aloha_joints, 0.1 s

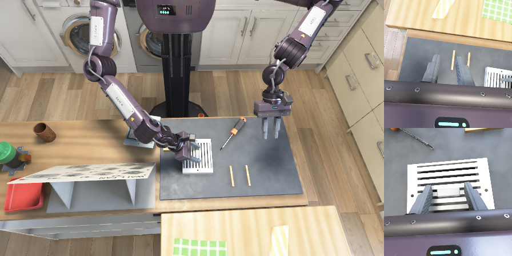R joints 45 14 -64 60 -54 -6 -158, 514 76 49, 2 65 -76, 100 -3 0, 56. L joints 73 76 -80 118 -53 -33 -58, 546 315 268, 64 4 -76, 5 -100 -1, 28. Torso joints 896. Base. Camera 916 -11 1000, -48 6 -87, 6 100 4
[1.274, 1.334, -1.396, 2.067, -0.927, -0.576, -1.006, 0.25, 0.790, 0.247, -1.117, 1.044, -0.941, -0.097, -2.750, 0.51, 0.896, 0.000, 0.000, 0.000]

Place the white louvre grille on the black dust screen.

[1.274, 1.335, -1.397, 2.067, -0.926, -0.576, -1.007, 0.25, 0.792, 0.244, -1.117, 1.040, -0.942, -0.096, -2.750, 0.14, 0.896, 0.000, 0.000, 0.000]
